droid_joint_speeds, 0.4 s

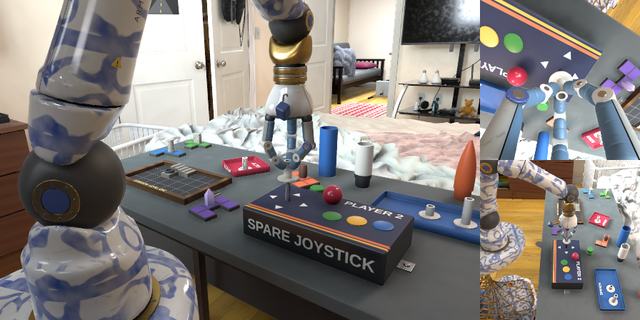R joints 68 15 46 112 -12 58 -80, 407 -181 144, 0 1 -100, 43 90 1, 10, tips 0 -10 145, 11 7 146, -13 7 146. Torso joints 511. Base. Camera -249 -310 367, 90 31 -31, 32 -95 -4

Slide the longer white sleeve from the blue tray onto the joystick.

[-0.05, 0.09, -0.05, 0.08, -0.08, -0.14, 0.07, 1.00, 0.000, 0.000, 0.000, 0.000, 0.000, 0.000, 0.000, 0.000, 0.000, 0.000, 0.000, 0.000, 0.000]
